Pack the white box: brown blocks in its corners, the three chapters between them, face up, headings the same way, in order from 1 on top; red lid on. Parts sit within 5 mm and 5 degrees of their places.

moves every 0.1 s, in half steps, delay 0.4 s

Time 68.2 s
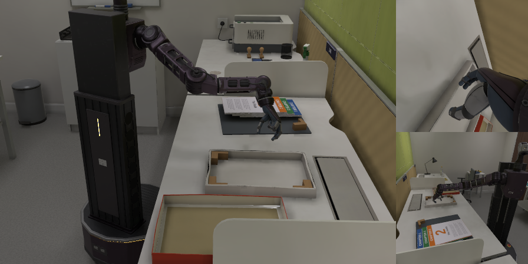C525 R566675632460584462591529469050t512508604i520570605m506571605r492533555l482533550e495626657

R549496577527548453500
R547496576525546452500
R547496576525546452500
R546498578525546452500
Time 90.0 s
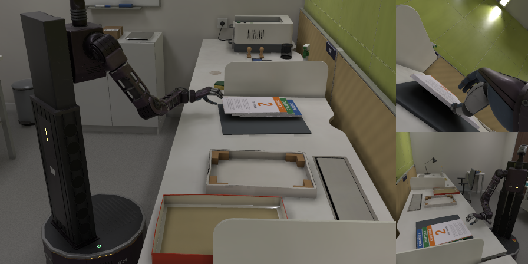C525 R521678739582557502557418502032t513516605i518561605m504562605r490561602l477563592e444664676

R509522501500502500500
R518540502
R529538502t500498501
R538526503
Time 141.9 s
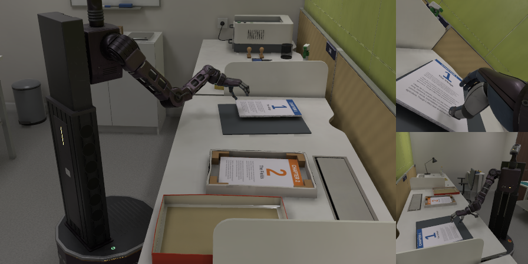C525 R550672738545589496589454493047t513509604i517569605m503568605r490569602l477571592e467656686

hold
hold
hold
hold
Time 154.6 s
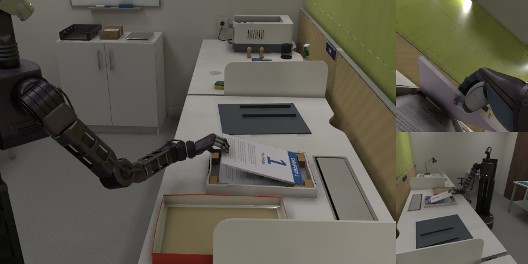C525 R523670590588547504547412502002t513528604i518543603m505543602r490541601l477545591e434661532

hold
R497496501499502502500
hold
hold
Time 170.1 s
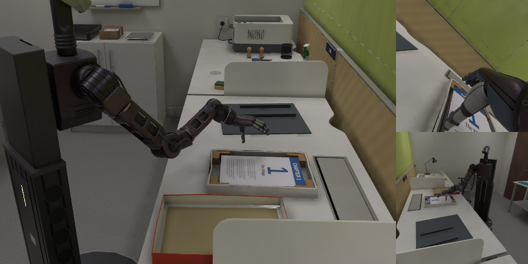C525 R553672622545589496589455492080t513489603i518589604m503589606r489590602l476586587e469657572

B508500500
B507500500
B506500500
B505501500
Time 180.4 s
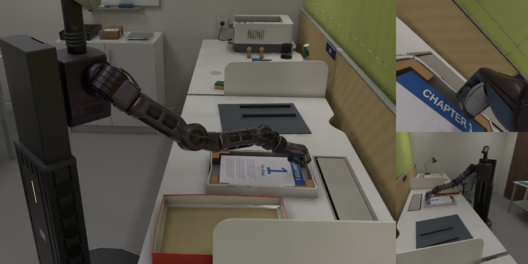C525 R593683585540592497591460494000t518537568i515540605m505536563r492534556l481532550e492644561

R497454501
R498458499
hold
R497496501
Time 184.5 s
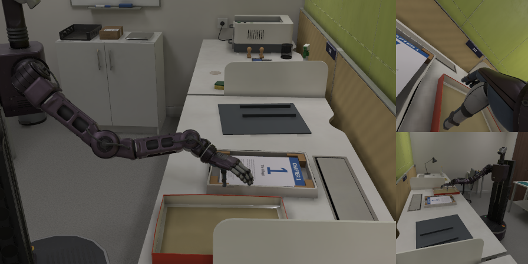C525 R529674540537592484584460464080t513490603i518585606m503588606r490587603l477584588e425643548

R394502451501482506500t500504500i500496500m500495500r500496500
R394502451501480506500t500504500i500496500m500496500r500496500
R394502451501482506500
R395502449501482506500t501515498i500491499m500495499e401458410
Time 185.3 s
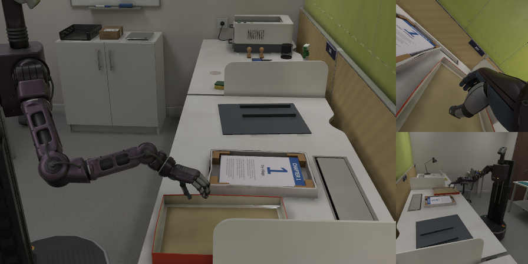C525 R494675523535594492592465482045t513511605i518569606m503568606r490569602l477570592e395648516

R435518469501488503500
R464528482
R485530493
R492524497
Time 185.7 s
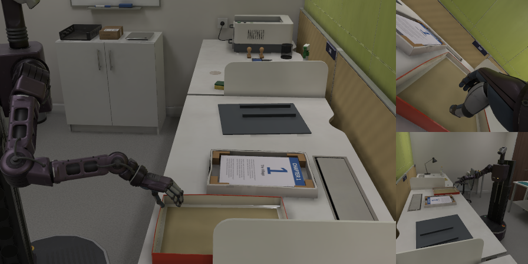C525 R474676514532595498594468494043t513512605i518567606m503568605r490568602l477570592e375638503

R496514500499498502500
hold
hold
hold
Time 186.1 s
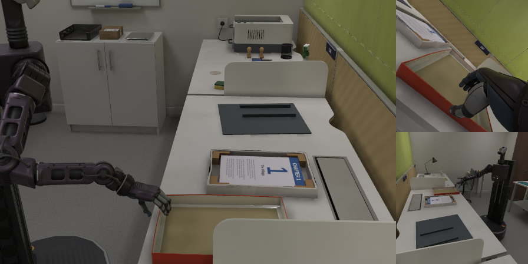C525 R467681510531595499595469497044t513511605i518568606m503568605r490568602l477570592e366635500

hold
hold
R503500502
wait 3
R496522502
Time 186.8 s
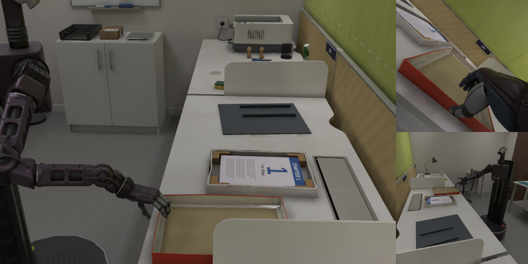C525 R467682510531595499595469498044t513511605i518568606m503568605r490568602l477570592e366635500

R492542505500502500500
R488550504
R481538505501502498500
R467524503501500494500
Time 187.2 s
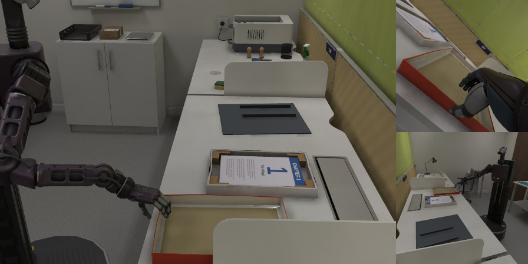C525 R467682510531595499595469498044t513511605i518568606m503568605r490568602l477570592e366635500

R457512504501500487500
R451506503499500476500
R448506503499500467500
R447510502497500463500
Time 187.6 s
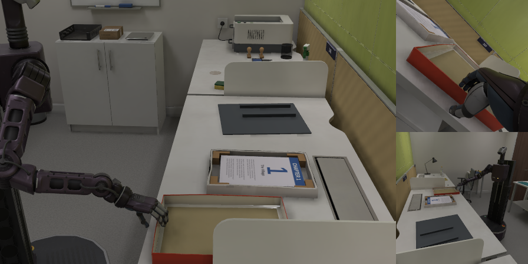C525 R464691510532595499595468497044t513511605i518568606m503568605r490568602l477570592e365640503

R448510503498500461500
R448512503498500461500l500499500
R453510504499500464500
R470508503500500477500
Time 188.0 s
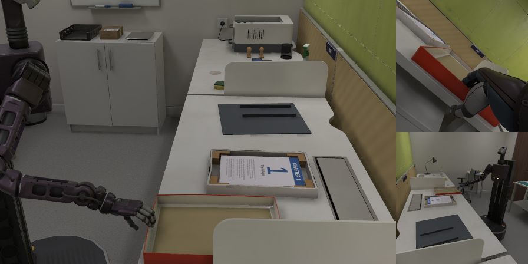C525 R455692511548588499588452497044t513511605i518568606m503568605r490568602l477570592e352646509

hold
hold
R501500503l500498500
Ri500499499
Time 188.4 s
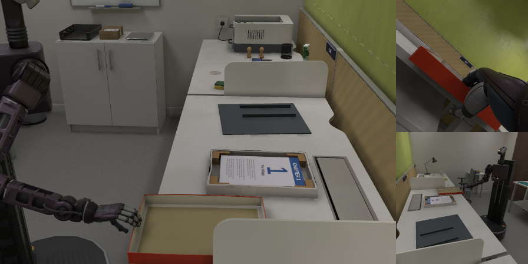C525 R446694511568573498573432498044t513511605i518568606m503568605r490568602l477571592e340651519

hold
R504502500500500493500t500505500i500495500m500495500r500495500l500499500
R511506497498500480500
R519508495499502471500t500505500i500496500m500495500r500495500
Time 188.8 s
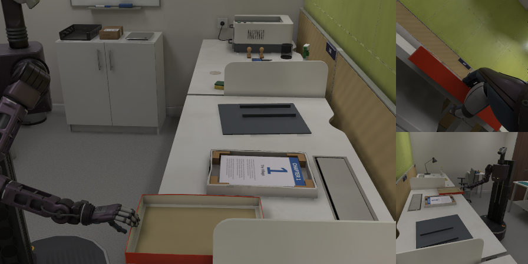C525 R445694511570572499572430498044t513511605i518568606m503568605r490568602l477571592e339652520

R525510494499502467500t500504500i500501500m500495500r500494500
R526510495499502467500t500504500m500495500r500494500
R526510495498500468500t500504500m500495500r500494500
R523508498498500477500t500504500m500495500r500494500
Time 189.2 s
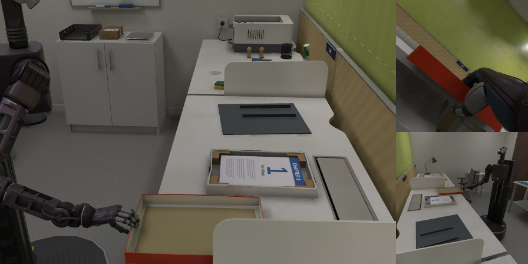C525 R447694510575566498566425498037t513515605i518564605m503564605r490564602l477570591e340653521

R517504499t500504500m500495500r500494500l500501500
R509502501t500505500m500495500r500494500
R503498499500500500500t499505500m500495500r500494500
Rt499504500m500495500r500494500
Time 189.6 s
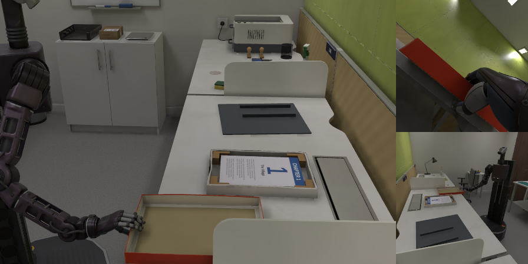C525 R452696509588548497548412498030t513519605i518566605m503557605r490557603l477570592e348660526

Rt500505500m500495500r500494499
R501500503t500505500m500495500r500494499
Rt500505500m500495500r500499500
Rt500500499m500495500
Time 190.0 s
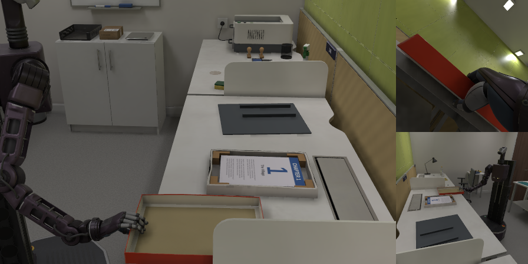C525 R454696508589545497545411498021t513525605i518566605m503551605r490549603l477571591e352661526

Rt501507498i500497500m500499499r500506500l500499500
Rt502518493i500491499m500497497l500498500
Rt503527488i500486497m501494496l500498500
R501486503t503524488i500487497m501491495r500499499l500497500
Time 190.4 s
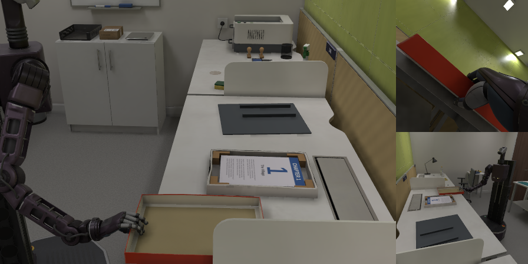C525 R454696508589545497545411498015t512528605i518566605m503545606r490545602l477571591e352661526

R501462503m501487494r500494498
R499434502t502522489i500497500l500497500
R499414502l500497500
R499416502r500499500
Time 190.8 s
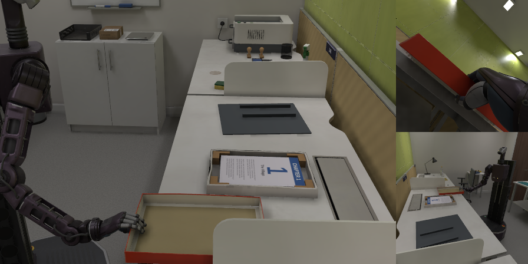C525 R454696508589545497545411498004t513534603i518555603m503547605r490551602l477569591e352661526

R501440503t501524488m500490495r500501500l500497500
R501468503
hold
Ri499495499r500499500l500498500
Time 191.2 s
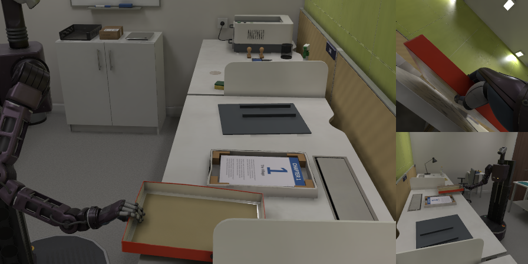C525 R454683509589546497546411498004t514533603i518554604m504545605r489546601l477565591e346658524

R499500502499500497500
hold
hold
R517468522483502497500r500501500l500498500
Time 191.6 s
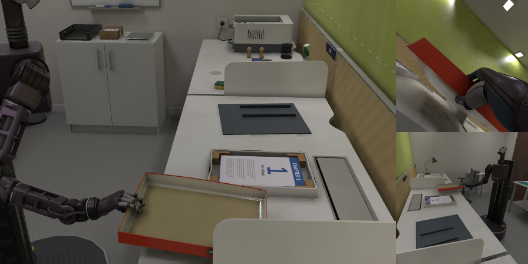C525 R454677509589546497546411498004t512533603i518555604m501545605r489547601l477563591e343656523

R531436541464504497500
R540418553453504497500
R540422553452504498500t502523489r501500500l501498500
R540428553452504498500
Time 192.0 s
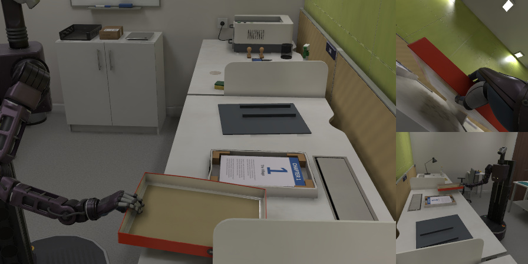C525 R454677509589546497546411498004t512533603i517555604m501544605r489546601l477561591e343656523

R541432551453504499500
R538436552453502499500
R540438553452502501500m503490494l499499500
R540444553452502501500
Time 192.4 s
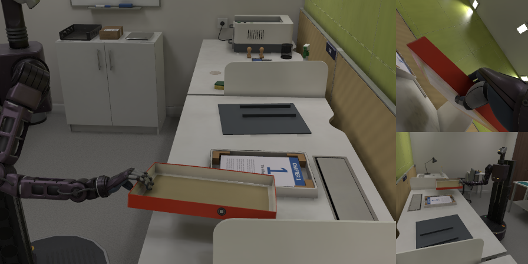C525 R461662518589542481546414524004t512533603i517555603m501544605r490547601l477559592e345659526

R539448550452502501500
R538452552452500501500
R538454552451500503500
R538458552451500503500
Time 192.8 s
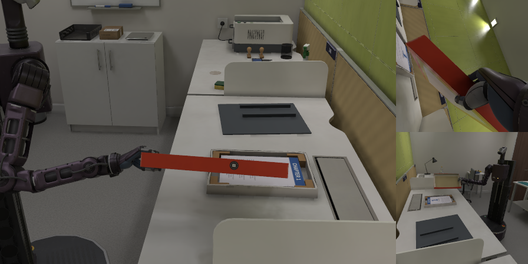C525 R469650527588534466547427549004t512533603i517554603m501544605r490547601l477559592e353662527

R539460550451500503500
R539464550451498503500t500523489l500498500
R539466550450498504500
R539468550450498504500
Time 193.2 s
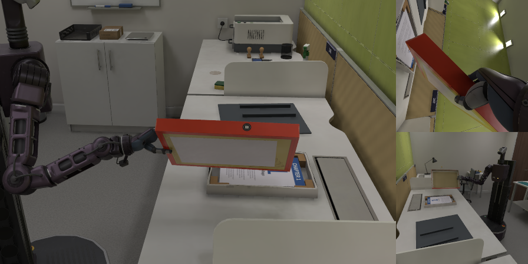C525 R477640537587523456549448570004t513533603i517554603m501544604r490547601l476559592e365660523

R539470550452498505500
R538474549452496505500
R538476549451494507500
R538478549449494506500
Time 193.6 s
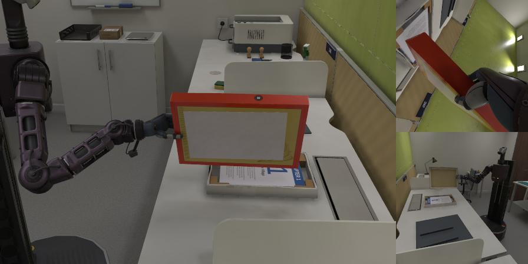C525 R485633546586510451550476583004t512533603i517554603m501544604r490547601l476558592e379654517

R538480549449494506500
R537482547451494507500t500522489m503488493l500498500
R537484547451492507500
R537486547451490507500
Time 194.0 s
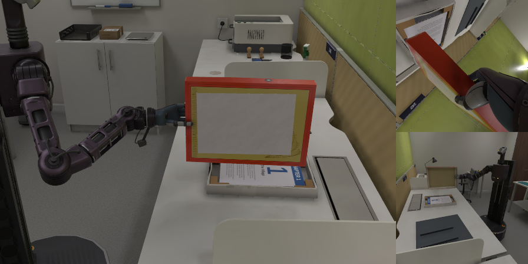C525 R493628556587498451549508587003t512533603i517554603m501545604r490547601l476558592e395644513

R536486548450490509500t498522490i501497500m500489495
R536486548450490509500
R536488548451488510500
R537488547451488510500i500498499l502497500
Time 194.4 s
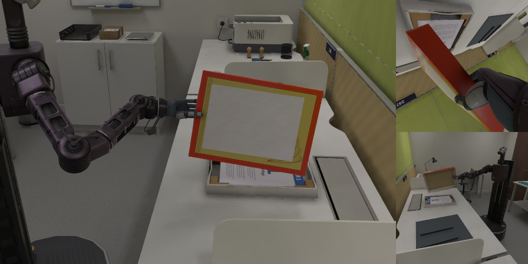C525 R501625565590487458544540581004t513533603i517553603m505546605r490547601l475558592e409635515

R537490547451486510500
R535492545451486510500
R535492545450484512500
R535492545450484512500
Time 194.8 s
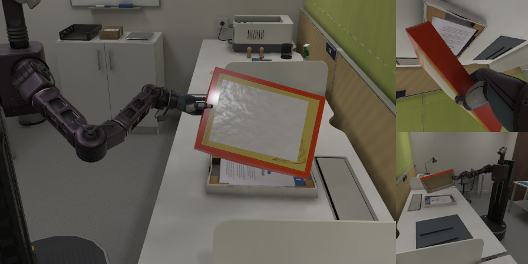C525 R509622574594481470535568565004t513533603i518553604m505546605r490547601l475558592e420630523

R535492545450482512500
R535494545450482512500
R535494545452482513500t498521490m499488493
R535494545452480513500
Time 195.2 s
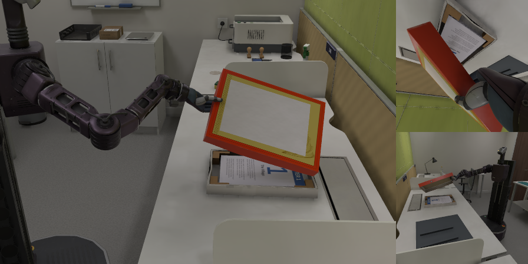C525 R517621583597482486523588541004t513533603i518553603m505546605r490547601l476558592e429625531

R535492545454478514500
R535494543456478515500
R530494540459482512500m498487494l502498499
R518494528471486508500
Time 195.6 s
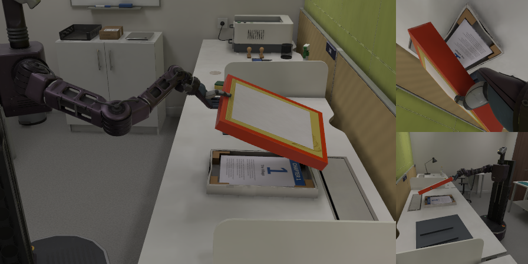C525 R525621593599489503511599512004t513533603i518553603m506547605r490547601l476557592e436618542

R509494515485492502500
Rt497520491m499487493l501500500
hold
hold
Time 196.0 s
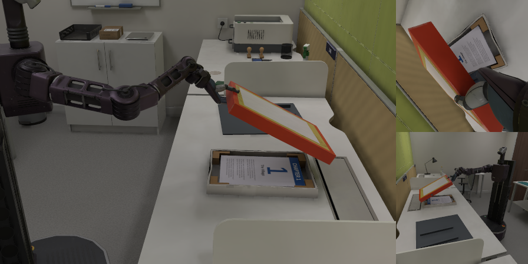C525 R532621601598502518501599483004t514533603i518553603m506547605r490547601l477556591e441611554

R496498502
hold
hold
hold
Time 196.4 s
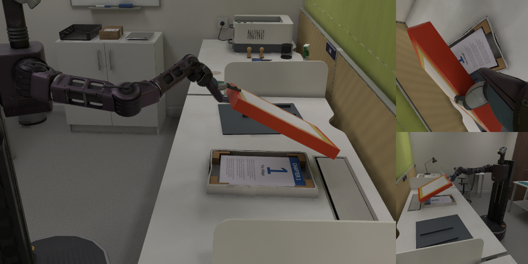C525 R533620602598504520500598479004t514533603i518553603m508546605r490547601l478557591e442609557

R496496500
hold
Rt499521491i500499500m497486493l501500500
R494498501
hold
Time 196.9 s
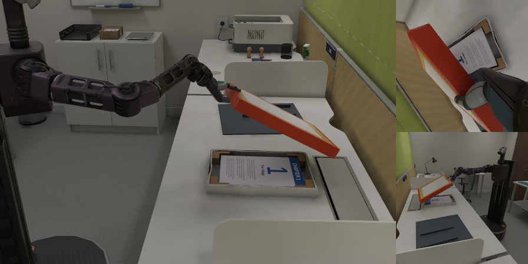C525 R533621602598504520500598480004t513533603i518553603m507546605r490547601l478557591e442609557

hold
R499524502500510504500t501521490m500488493l499500500
R498550503499518509500
R499566506498522511500
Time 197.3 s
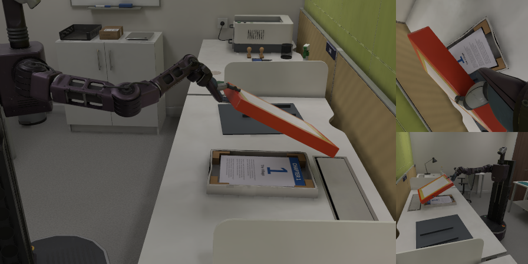C525 R532620602598504520500598480004t512533603i518554603m504546605r490547601l478558591e442609557

R499560502497522508500
R495542490
R492520479499508502500t503520491i500497499m502488494l500499500
R490508470504502500500
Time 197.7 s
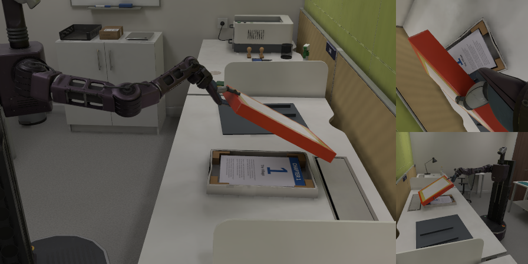C525 R532625602599507514496598480004t511533603i518554603m502546604r490547601l478557591e442611560

R493510470510500499500
R495514471511500497500
R495514471513500498500
R494516472515500498500
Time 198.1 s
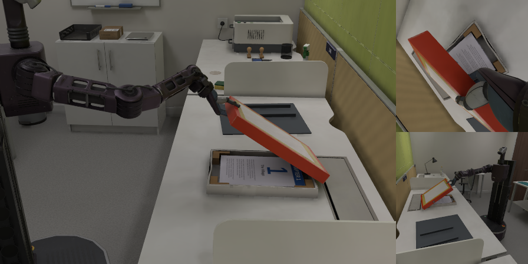C525 R532635600599512504490597479004t511533603i518554603m503546604r490547601l477557591e442614563

R493514474515500498500
R494510482
hold
hold
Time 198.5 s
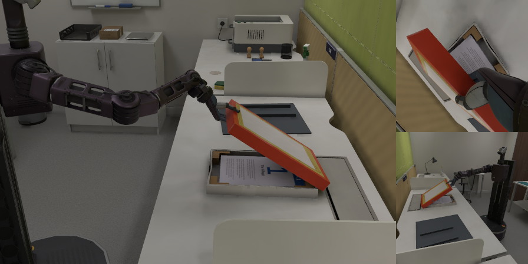C525 R531638594599511504490598486004t512533603i518554603m504546604r490547601l477557591e441616556

hold
R496498502501500503500
R498496503
R501486517496502502500t503520491i499498500m500489495r500499500
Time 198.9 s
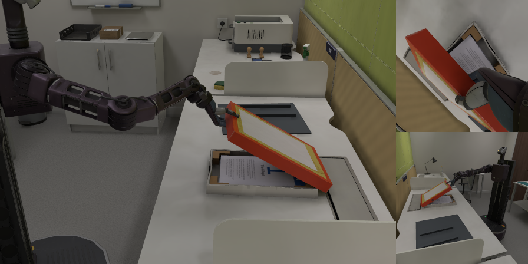C525 R531640590599510505491599493004t512533603i518554603m504545604r490547601l478558591e439618551

R503476530490504501500
R503468540486504500500
R503466540485504502500
R503468537485504502500
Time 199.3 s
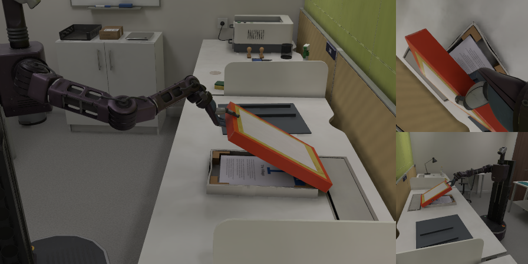C525 R531640590599510506490599492004t512533603i518554603m504545604r490547601l478558591e439618551

R503474530488502500500t503521491i500496500m500487493r500501500
R499484513492502497500
R496492495
R493498481
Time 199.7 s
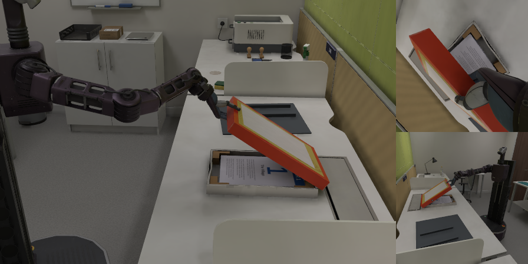C525 R532635597599512502489598484004t513533603i517555603m504546605r490546601l477557591e442614560

R494502480499500497500
R493502489
hold
hold
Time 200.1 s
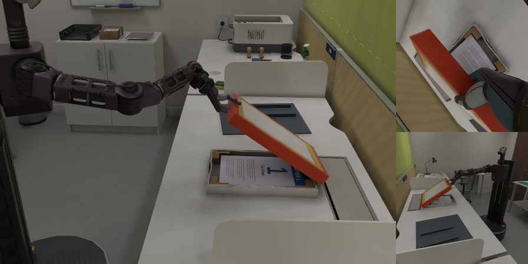C525 R533632600599512500488597478004t513533604i517554604m504546605r490547601l477557591e443612565

hold
R495502492501500498500
R493508484504500498500
R494514480507500497500
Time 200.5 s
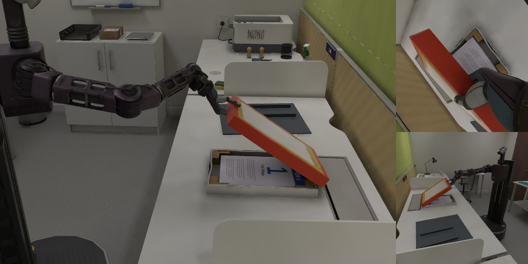C525 R532633597599512500489597478004t513533604i517554604m504546605r490547601l477557591e442612562

R494516480508502498500
R494518482508502498500
R494518482508500498500
R494518482509500496500
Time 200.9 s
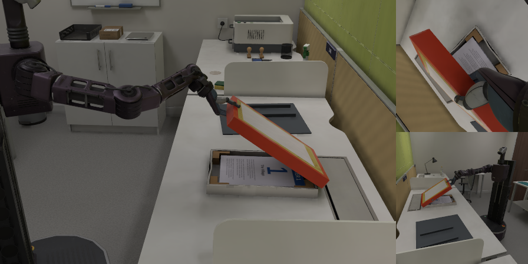C525 R531633596599512500489597479004t513533604i517554604m504546605r490547601l477557591e442613560

R496516483508500498500t501521491i500496499
R496510491
R497502498501500498500
R497498501
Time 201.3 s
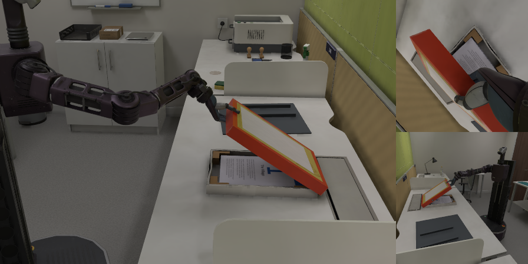C525 R531637592599511500489598485004t513533604i517554604m504546605r490547601l477557591e441616555

hold
hold
hold
R480520502502502508500t501516493i500498499m500491495
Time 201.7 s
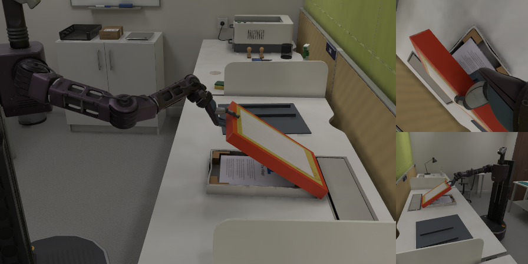C525 R531640589599510501490599489004t513533604i517554603m504546605r490547601l477557591e440617552

R465540504504504517500t500505499i500499500m500497499
R455552505505504519500t500499500i500501500m500502500r500501500l500501500
R459550505503504521500t500498500i500502500m500506501r500504500l500503500
R458550507503504521500t500497499i500504500m500507501r500506500l500505500
R461544506503504521500t500483499i500519502m500517501r500518501l499516500e499500494
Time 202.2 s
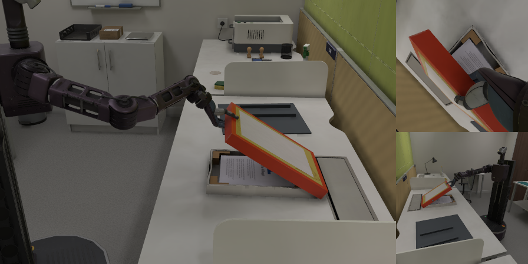C525 R529642589599514500486599490004t513533604i518555603m504544604r490547601l477557591e439618552

R464544506503504521500t501473498i500530500m500521501r500523501l498523497e501492494
R470544503503504521500t500477499i500523500l500520495e504488498
R477546502503504521500t500490500i500510499m500513500r499510500l502510495e502492504
R480544502503504521500t500500501l501499500e505492508
